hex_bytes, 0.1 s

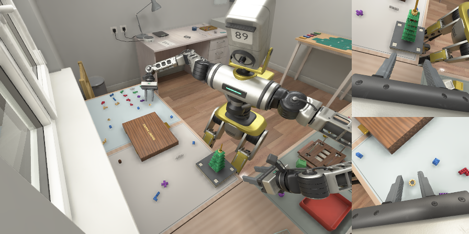R -187 711 993, -3 71 -71, -100 -1 4, 33. L 288 603 357, -40 71 58, 82 0 57, 60. Base. Camera 759, 0 66 75, 100 0 0

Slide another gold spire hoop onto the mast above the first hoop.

7C37FF8428158047EBB31800800800800800800748800800800
